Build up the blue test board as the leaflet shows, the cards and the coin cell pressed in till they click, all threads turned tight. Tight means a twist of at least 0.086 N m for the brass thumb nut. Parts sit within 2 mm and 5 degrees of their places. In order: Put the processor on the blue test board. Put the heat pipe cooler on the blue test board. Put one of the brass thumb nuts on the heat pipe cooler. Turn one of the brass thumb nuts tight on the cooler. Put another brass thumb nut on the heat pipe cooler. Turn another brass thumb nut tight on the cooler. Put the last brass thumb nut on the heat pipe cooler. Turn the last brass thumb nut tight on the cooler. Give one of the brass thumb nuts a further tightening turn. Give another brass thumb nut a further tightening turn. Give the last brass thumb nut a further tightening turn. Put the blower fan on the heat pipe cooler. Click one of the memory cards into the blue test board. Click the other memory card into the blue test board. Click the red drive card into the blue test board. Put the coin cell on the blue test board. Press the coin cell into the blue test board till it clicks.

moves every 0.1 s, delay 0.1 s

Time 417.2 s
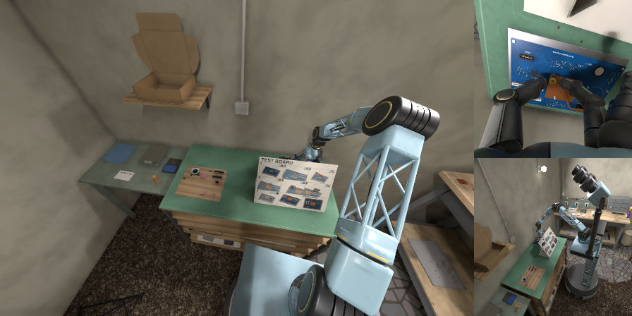C548 R623713422500600500401500488022t500476676i530624657m500521678r470625656e612566337 E515548

R501502500500448500500m500499500
R500504500501454500500t500504500m500496500
R500504499501464500500m500495500
R500503500500488500500t500504500m500495500
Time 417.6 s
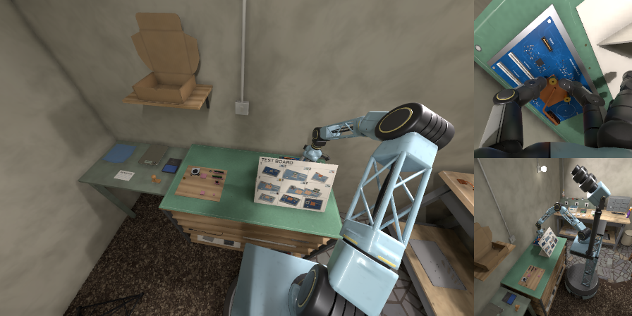C548 R623714422500600500433500425021t500476676i530624657m500520678r470625656e621570334 E515548

R499501500500515500500t500504500m500495500
R499500501500537500500t500504500m500499500
R500500500500548500500t500501500m500498499
R500500500500552500500t500503498i500496504m500493497r500495504
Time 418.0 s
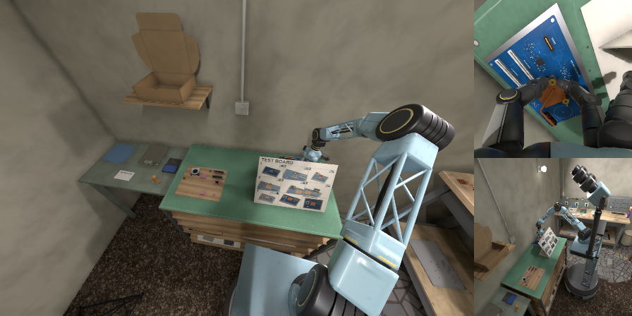C548 R623715422500600500427500432013t500480676i530624657m500516679r470625656e620570335 E515548

R500500500499553500500i500493506r500493506
R500499500499553500500t500503499i500493506r500493506
R500499501499554500500t500504499i500493505m500494498r500492506e473493511
R500499500500554500500i500493505r500492506
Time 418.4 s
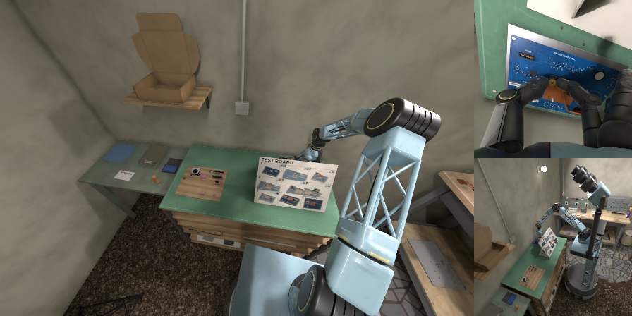C548 R623715422500600500400500499012t500480675i530619662m500515678r470619662e611567338 E515548

R500500500500555500500i500493505r500492506
R500500500499555500500i500493505r500493505
R500500500499555500500
R500500500499555499500
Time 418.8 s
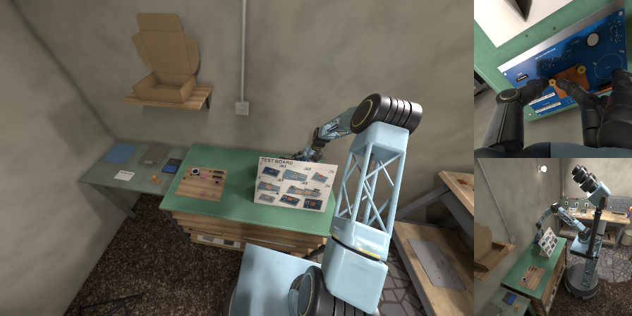C548 R623715422499600500428499569012t500480676i530610668m500515678r470610669e601565343 E515548

R500500499500555499500
R500500500500555500500
R501500500500555500500
R501500500499554500500
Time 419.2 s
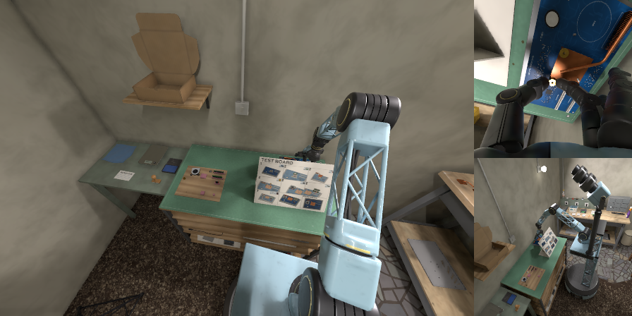C548 R623715422500600500497500600012t500480676i530608670m500515678r470608670e591565346 E515548

R500500500499554500500
R500500500500554500500
R500500499500554500500e471506509
R500500499500551500500
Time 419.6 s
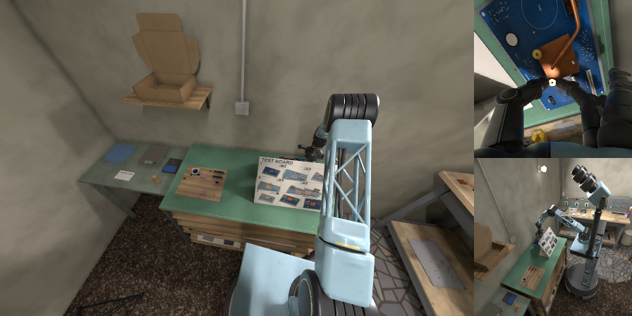C548 R624715422500600500567500574012t500480676i530608670m500515678r470608670e581566350 E515548

R499500500499546499500
R500499500499539499500t500502499m500497499
R500500500500530500500t500501500m500499500
R500500500500520500500t500499500m500501500
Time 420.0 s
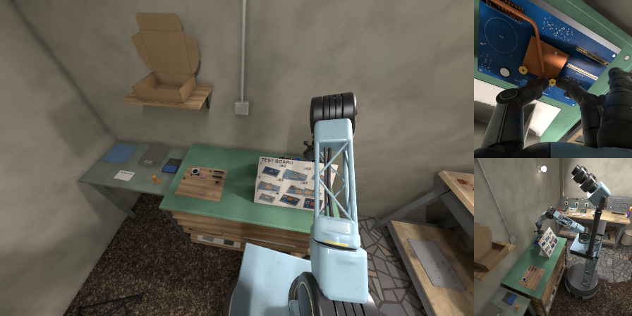C548 R623714422500600500598500518012t500481676i530608670m500515678r470608670e571569353 E515548

R500500500500510500500
Rt500498500
Rm500501500
Rt500497500m500503499
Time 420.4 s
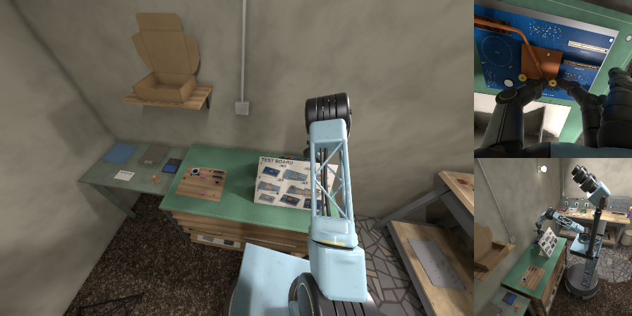C548 R623714422500600500600500498015t500479676i530608670m500517678r470608670e569570353 E515548

Rt500498500
Ri500504497m500503500r500504497
R501500499500498500500i500510493r500510493
R501499499500487500500i500513491r500513490
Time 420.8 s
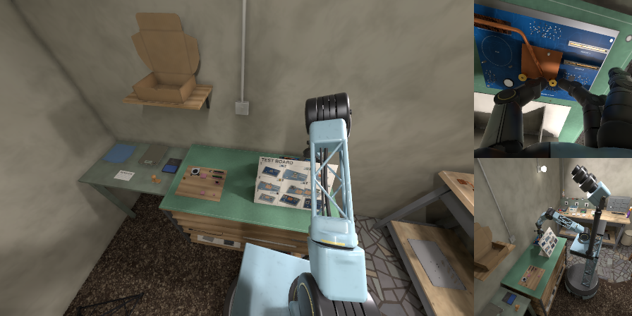C548 R623714422500600500600500499020t500477676i530608670m500520678r470608670e569570354 E515548

R500497499500474500500i500511491m500501500r500511491
R500496500500461500500i500507494r500508494
R500496500500452500500t500499500i500505496
R500498501500447500500r500502498
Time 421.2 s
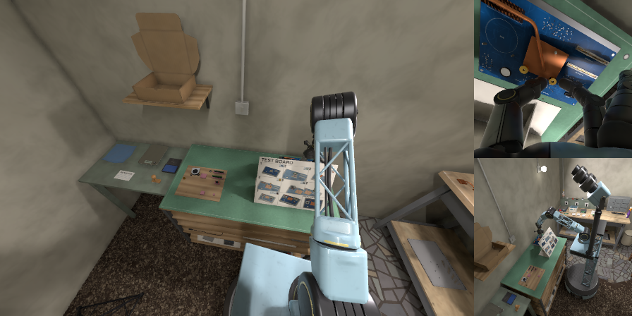C548 R623714422500600500595500530021t500477676i530621660m500521678r470622659e573568352 E515548

R500498500500447501500r500501499
R500500500500447501500
R500500500501447501500
R499500500501447500500
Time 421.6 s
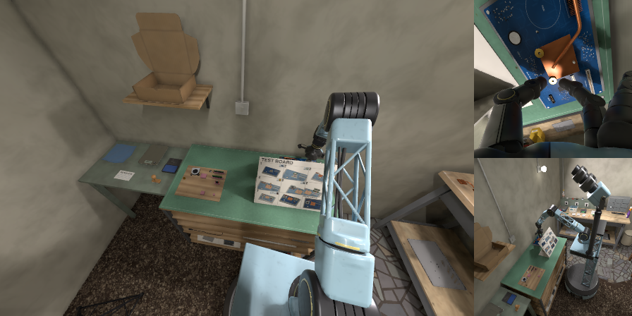C548 R624713422500600500549500587022t500476676i530625657m500521678r470625657e583565348 E515548

R499499500501447500500
R499499500500447500500
R501500500500447500500
R500500500500447500500
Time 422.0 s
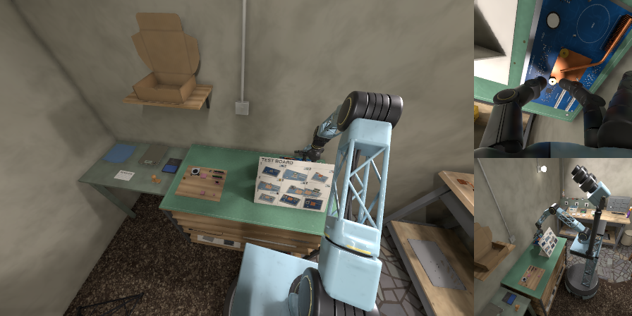C548 R623713422500600500477500597022t500476676i530625657m500521678r470625657e593564345 E515548

R500500500500448501500
R500500500500448501500e522502492
R500500499500447500500
R499500499501447500500
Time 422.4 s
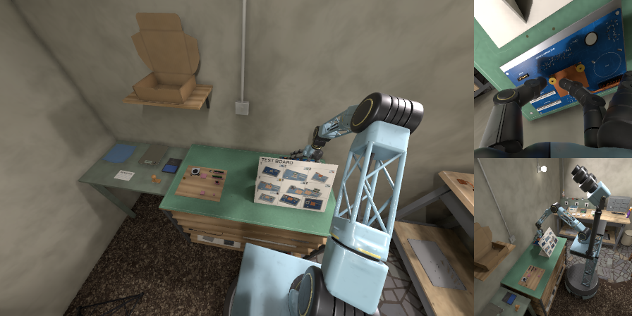C548 R623713422500600500417500556022t500476676i530625657m500521678r470625657e603565341 E515548

R499500500501447500500
R501500500500447501500
R500500500500447500500
R500502500500447500500
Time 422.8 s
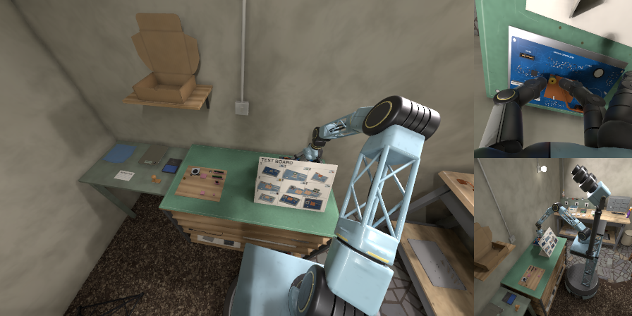C548 R623713422500600500401500484022t500476676i530625657m500521678r470625657e612566338 E515548

R500502499501448500500t500501500m500499500
R501504500501456501500t500505500m500495500
R501504500500469501500
R500503500500494500500t500505500m500495500
